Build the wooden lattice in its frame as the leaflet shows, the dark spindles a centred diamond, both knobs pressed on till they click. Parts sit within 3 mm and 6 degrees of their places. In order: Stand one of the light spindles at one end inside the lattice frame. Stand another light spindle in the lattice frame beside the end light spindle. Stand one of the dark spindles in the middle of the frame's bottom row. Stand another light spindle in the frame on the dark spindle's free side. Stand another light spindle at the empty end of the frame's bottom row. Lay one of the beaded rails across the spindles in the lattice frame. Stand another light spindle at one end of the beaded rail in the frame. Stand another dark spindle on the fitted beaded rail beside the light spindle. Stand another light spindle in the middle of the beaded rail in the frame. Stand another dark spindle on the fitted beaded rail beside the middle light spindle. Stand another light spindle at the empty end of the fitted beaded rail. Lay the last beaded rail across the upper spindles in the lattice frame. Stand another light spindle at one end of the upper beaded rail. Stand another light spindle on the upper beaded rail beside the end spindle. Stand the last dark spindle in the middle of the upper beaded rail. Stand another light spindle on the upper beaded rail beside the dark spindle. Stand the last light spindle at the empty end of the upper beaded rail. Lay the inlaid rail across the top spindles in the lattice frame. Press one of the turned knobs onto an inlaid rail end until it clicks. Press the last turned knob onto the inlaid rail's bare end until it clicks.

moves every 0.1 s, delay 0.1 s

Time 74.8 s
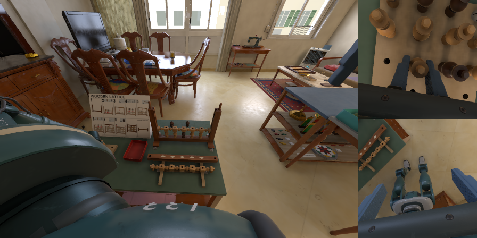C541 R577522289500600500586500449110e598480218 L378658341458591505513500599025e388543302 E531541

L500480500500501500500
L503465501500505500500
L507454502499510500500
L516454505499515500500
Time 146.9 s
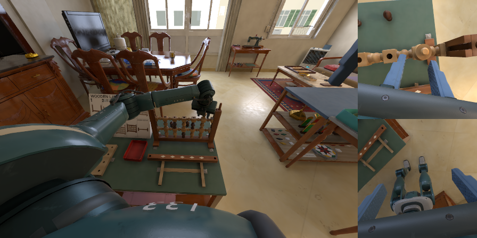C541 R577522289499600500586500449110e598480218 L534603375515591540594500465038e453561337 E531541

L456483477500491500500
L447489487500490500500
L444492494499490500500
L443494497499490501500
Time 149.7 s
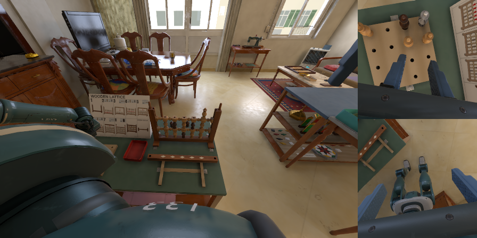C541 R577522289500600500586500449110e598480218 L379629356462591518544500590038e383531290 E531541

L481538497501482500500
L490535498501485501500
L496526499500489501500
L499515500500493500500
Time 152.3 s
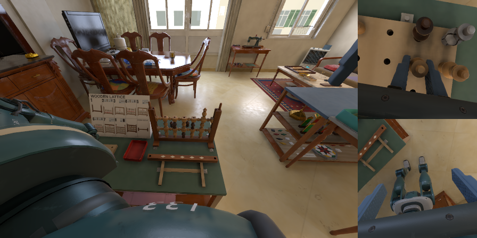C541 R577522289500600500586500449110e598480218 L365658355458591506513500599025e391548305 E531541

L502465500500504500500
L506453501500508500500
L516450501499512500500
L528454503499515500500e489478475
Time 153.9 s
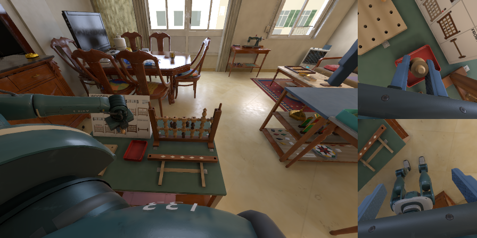C541 R577522289500600500586500449110e598480218 L429614361470591530572500570025e388539301 E531541

L556487505500514500500
L556487505500513500500
L556488505500514500500e530517530
L556490505500514500500e532514529
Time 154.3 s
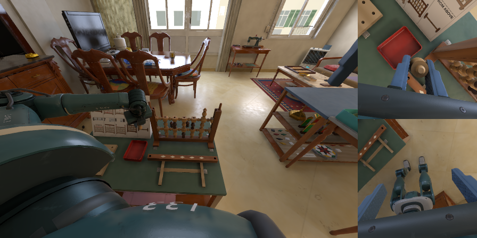C541 R577522289500600500586500449110e598480218 L453607363477591536584500554025e397548313 E531541

L556490504500514500500e535511528
L557491504500514500500e537511526
L557492504500515499500
L557493504500515499500
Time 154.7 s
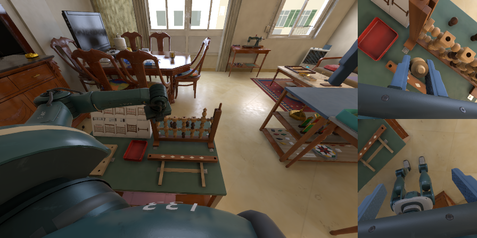C541 R577522289500600500586500449110e598480218 L477603365485590540594501535025e412553325 E531541

L557493504500514500500
L557494504500514500500
L557495507500516499500
L555497512500517499500
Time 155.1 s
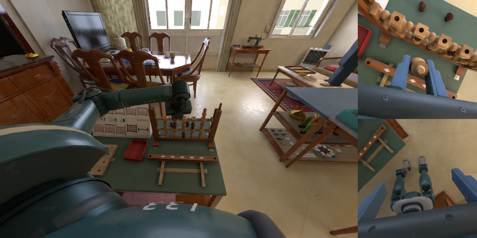C541 R577522289500600500586500449110e598480218 L502600367493591542599501514025e430557334 E531541

L546502524500517500500
L535509534500516500500
L520511534500513499500
L508509526500509499500
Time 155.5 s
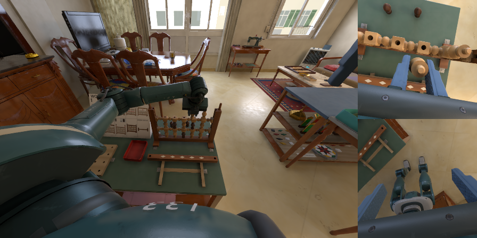C541 R577522289500600500586500449110e598480218 L522601376503591542599501490025e446557337 E531541

L501504514
hold
hold
hold
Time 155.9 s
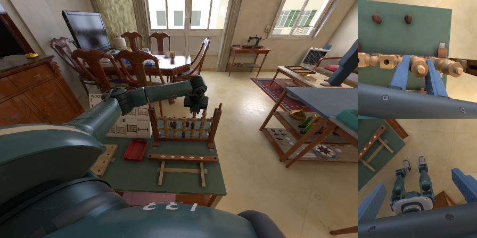C541 R577522289500600500586500449110e598480218 L524603383507591541598500482025e448557337 E531541

hold
hold
L500501500
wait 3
L499501500
L499502500
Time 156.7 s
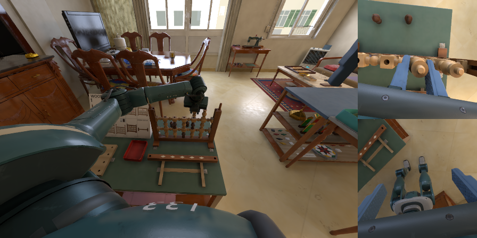C541 R577522289500600500586500449110e598480218 L524603383507591541598500482025e448557337 E531541

L499504500
L500505500
L500505500
L500505500
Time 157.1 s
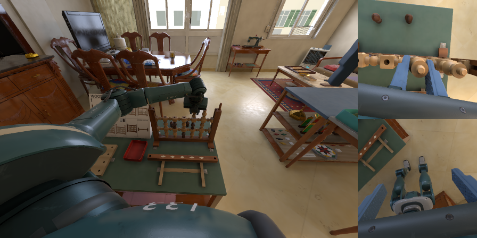C541 R577522289500600500586500449110e598480218 L524604383507591541598500482025e447558337 E531541

L500506500
L500506500
L500505500
hold
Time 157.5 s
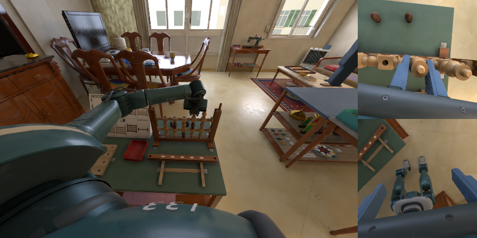C541 R577522289500600500586500449110e598480218 L524607383507591541598500482025e447559337 E531541

hold
L500501499500500500513
hold
hold
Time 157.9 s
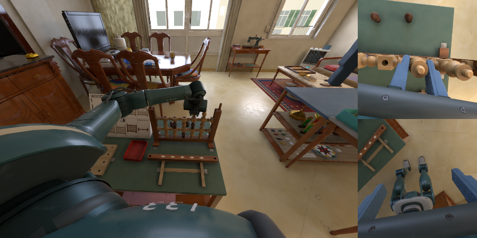C541 R577522289500600500586500449110e598480218 L524607383507591541598500482030e447559337 E531541

hold
L499498496
L498494489500499500500
L494487478500497500500
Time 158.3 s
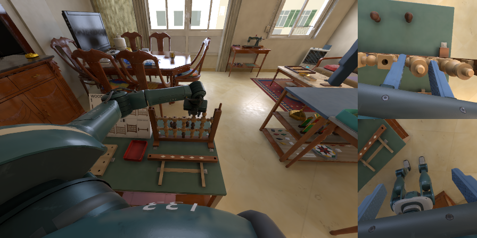C541 R577522289500600500586500449110e598480218 L523607382507591541598500482038e447559337 E531541

L488480466500495500500
L477478465500493500500
L462482473500492500500
L451488485500491500500
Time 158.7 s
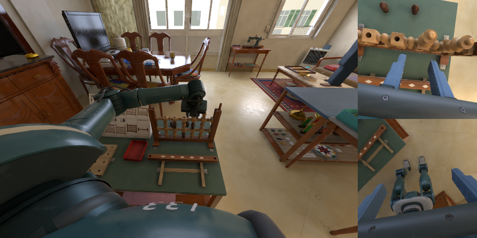C541 R577522289499600500586500449110e598480218 L518600370505591542599500488038e440557336 E531541

L445492493500491500500
L444494496499492500500
L444494497499492500500
L444495497499491501500
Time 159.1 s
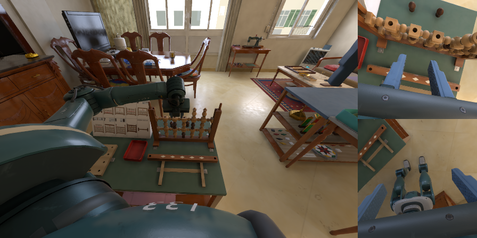C541 R577522289499600500586500449110e598480218 L496596366500590543600499501038e421553331 E531541

L443497497500490501500
L444500497500490501500
L444502497500490500500
L444504497500489500500
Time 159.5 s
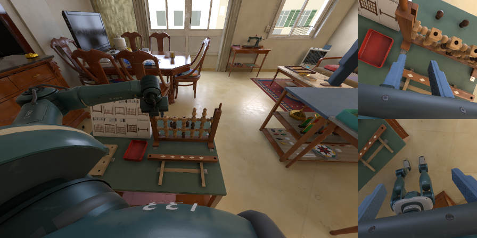C541 R577522289499600500586500449110e598480218 L472595364494591542599500515038e403548319 E531541

L444507496500488500500
L445510496499487500500
L446512496499486500500
L446515496500486501500
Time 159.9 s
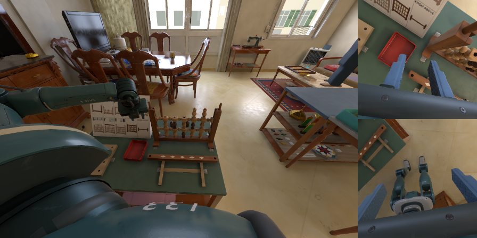C541 R577522289499600500586500449110e598480218 L448598363487591540595500532038e389541304 E531541

L446517496500486501500
L447519496500485500500
L448520496500484500500e491491478
L449521495500484500500
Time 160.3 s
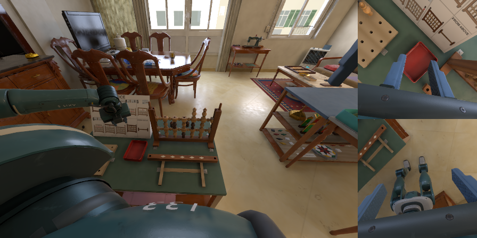C541 R577522289499600500586500449110e598480218 L425605361479591536586500551038e383534292 E531541

L449521496500484500500
L448522495500485500500
L448522495500485500500
L449521495500484500500
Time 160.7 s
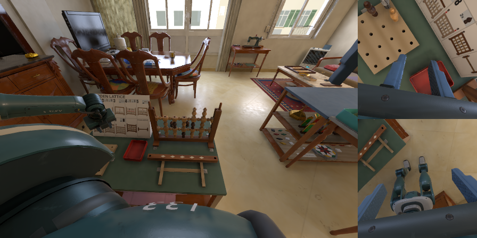C541 R577522289499600500586500449110e598479218 L402614360471591530572500570038e382530286 E531541

L449521495500484501500
L449521495500485501500
L449521495500485500500
L450523495501484500500
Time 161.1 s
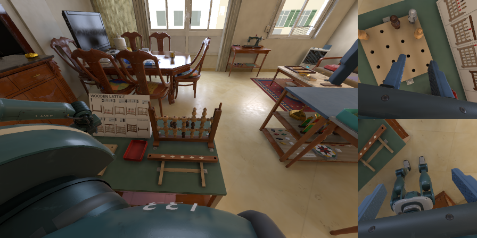C541 R577522289499600500586500449110e598479218 L383622358465591523556500583038e382529286 E531541

L454528495501483500500
L462534496500482500500
L473539497500482500500
L485538498500485501500
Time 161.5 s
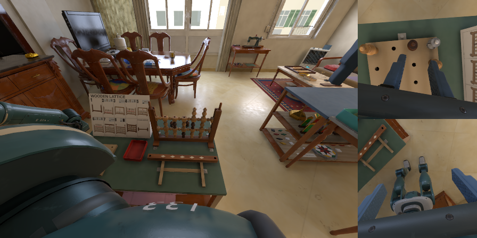C541 R577522289499600500586500449110e598479218 L361635355460591513531500595038e383534292 E531541

L494530499500489501500
L499519500500493500500
L500508500
hold
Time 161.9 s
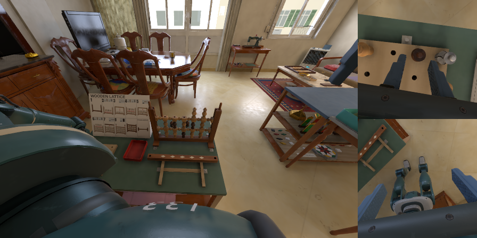C541 R577522289499600500586500449110e598479218 L356648355458591506514500599038e388542301 E531541

hold
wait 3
L501499500
hold
hold
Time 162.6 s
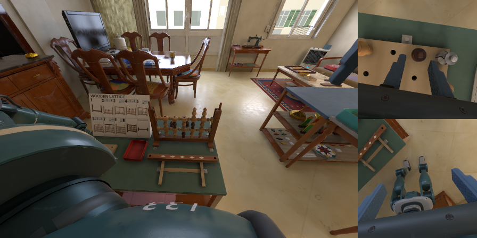C541 R577522289500600500586500449110e598479218 L357649355458591506513500599038e388543301 E531541

hold
L498505501
L495510502
L491516502
L490519502
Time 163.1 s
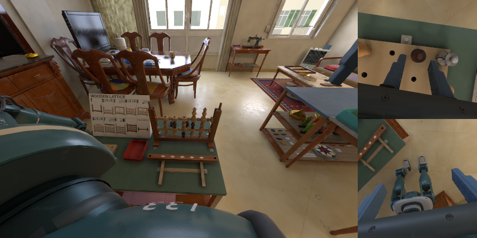C541 R577522289500600500586500449110e598479218 L356650355458591506513500599038e388544302 E531541

L492517501500499501500
L494512500
L497506501
hold
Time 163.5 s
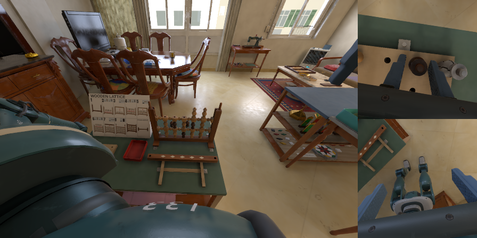C541 R577522289500600500586500449110e598479218 L352658356458590505512500599038e392550306 E531541

L500500500
L500500500500501500477
hold
hold
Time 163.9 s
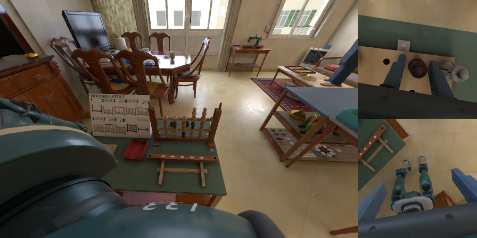C541 R577522289500600500586500449110e598479218 L352658356458590505513500599036e392550307 E531541

hold
hold
hold
L500498500
L500490499
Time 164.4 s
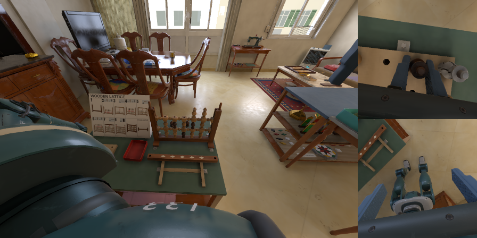C541 R577522289500600500586500449110e598479218 L352658356458590506513500599025e392550307 E531541

L501480499
L503464500500503499500
L507453501500507499500
L517450501500511500500e482471468
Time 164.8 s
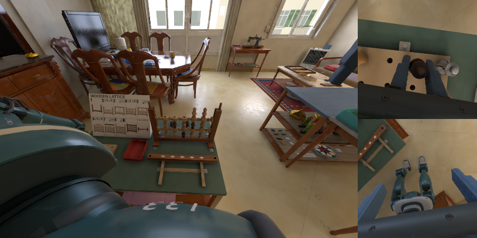C541 R577522289500600500586500449110e598479218 L353649356458591506515500599025e388544302 E531541

L529455503500514500500
L541466504500514500500
L548475504499514500500
L553482505499513500500
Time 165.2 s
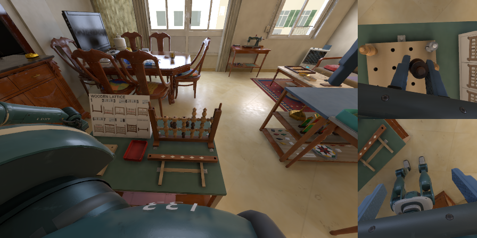C541 R577522289500600500586500449110e598480218 L364631357460590514533500594025e383533290 E531541

L555485505500512500500
L556486505500512500500
L556486505500512500500e500506503
L555487504500512500500
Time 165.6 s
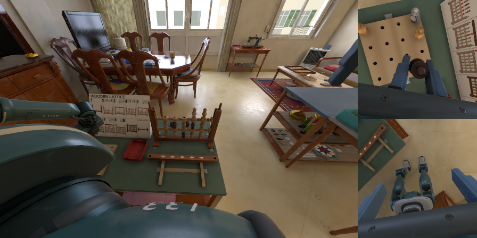C541 R577522289500600500586500449110e598480218 L384624359462590520548500588025e382532289 E531541

L555487505500512500500
L555487504499512500500
L555486505499512500500
L555486504500512499500
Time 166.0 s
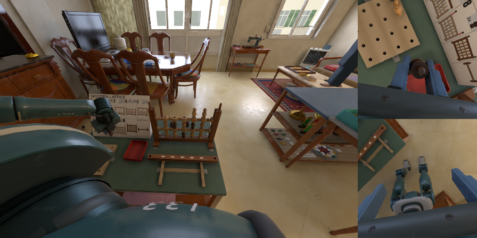C541 R577523289500600500586500449110e598480218 L411617361467590527564500576025e384536293 E531541

L555486504500512499500
L555486505500512500500
L556487505500513500500
L556488505500513500500
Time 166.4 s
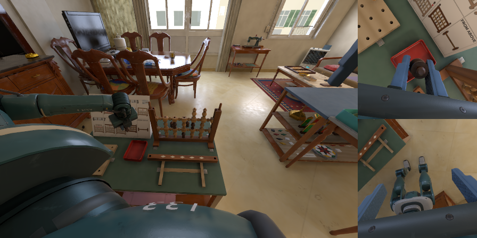C541 R577522289500600500586500449110e598480218 L435611363473591533577500564025e389541303 E531541

L556488505500512500500
L556488505500512500500
L556489505500513500500
L556490505500513500500e535509529
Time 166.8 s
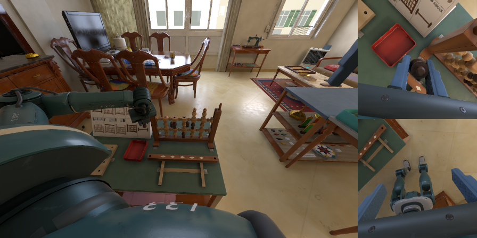C541 R577522289500600500586500449110e598480218 L459606364479591537588500548025e400548316 E531541

L557491505500513500500
L557491505500513500500
L557492505500514499500
L556493508500514499500
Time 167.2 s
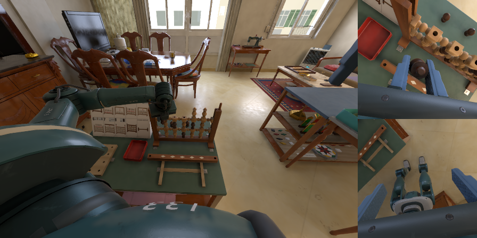C541 R577522289500600500586500449110e598479218 L483601366487591540595501530025e416552328 E531541

L554495513500515499500
L544501526500516500500
L531508537500516500500
L516510535500512499500
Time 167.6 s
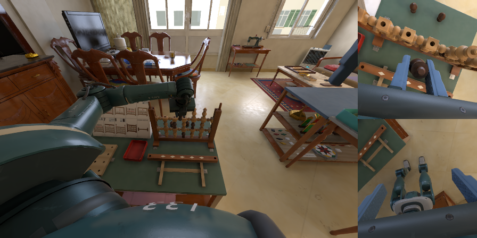C541 R577522289500600500586500449110e598479218 L505599373496591542600501509025e433554335 E531541

L505508526501508499500
L500505514
hold
L500501500500500500500
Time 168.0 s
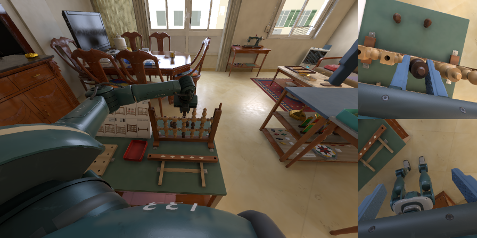C541 R577522289500600500586500449110e598479218 L510602384501591542600500496025e437554336 E531541

hold
L499500500
hold
L499500500
hold
